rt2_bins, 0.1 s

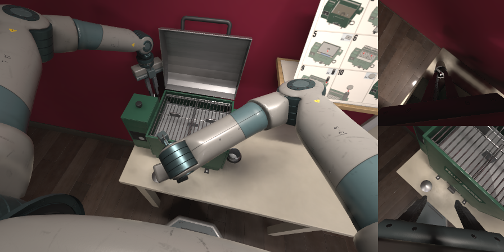R 340 107 147, 24 13 -96, 56 -83 3, 88. L 706 319 144, 0 -2 -100, 71 -70 1, 19. Base. Head 12 55. Camera 127 17 760, 56 12 -82, 21 -98 0

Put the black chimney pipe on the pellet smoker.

0 126 139 118 129 127 125 80 128 128 128 128 127 127 138 128 128 128 128 128
